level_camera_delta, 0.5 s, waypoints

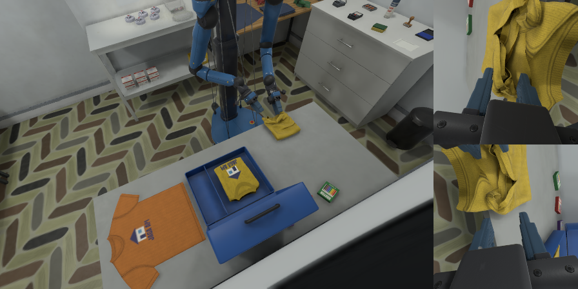R 205 962 886, 58 55 -60, 24 -82 -52, 40. L 334 999 903, 21 42 -89, -16 91 39, 37. Base. Camera 1823, -6 83 55, 100 8 0

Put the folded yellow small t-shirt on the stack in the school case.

R500500500 L495506469500500500500 B500500500
